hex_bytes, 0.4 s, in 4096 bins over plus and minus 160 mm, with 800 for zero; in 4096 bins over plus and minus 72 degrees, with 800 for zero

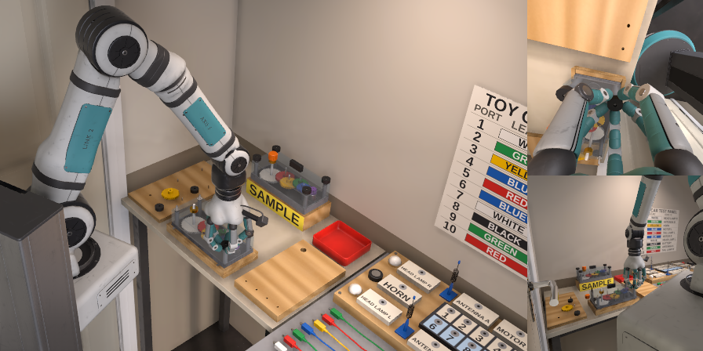R -20 1036 1179, 0 100 0, -100 0 -3, 23, tips 0 -20 146, 19 -7 146, 11 16 147, -12 15 147, -19 -5 146. Base. Camera 1928, 4 58 82, 100 -7 0

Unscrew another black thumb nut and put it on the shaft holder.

8027FE806803801D15CD88007D67FF81E7FC8008378388047DE83C8007BF7F17FC800800800
